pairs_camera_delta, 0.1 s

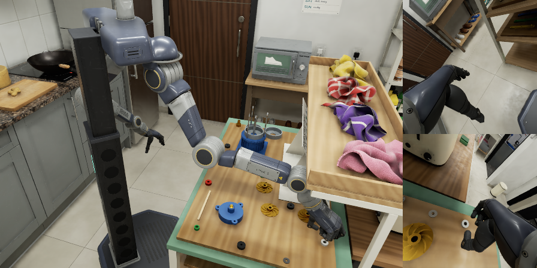R 406 335 987, 1 81 58, 84 31 -44, 20, tips 17 22 107, 17 71 107, 6 44 74, -10 40 66, -21 39 60. L -271 78 1723, -2 85 53, -71 36 -60, 96, tips 15 12 123, 21 -106 124, 4 -106 125, -13 -107 122, -28 -104 102. Base. Camera 1655, 2 -85 -53

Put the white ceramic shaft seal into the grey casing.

R: position x=+10 y=+15 z=+0 rotation rx=-0.3 ry=+0.3 rz=-0.3 thumb thumb_x=+0 thumb_y=-1 thumb_z=+0 middle middle_x=+0 middle_y=+0 middle_z=+1 ring ring_x=+0 ring_y=+1 ring_z=-1 little little_x=+0 little_y=+0 little_z=-1 | L: position x=+0 y=+0 z=+0 | base forward=+0 left=+0 turn_left=+0.0
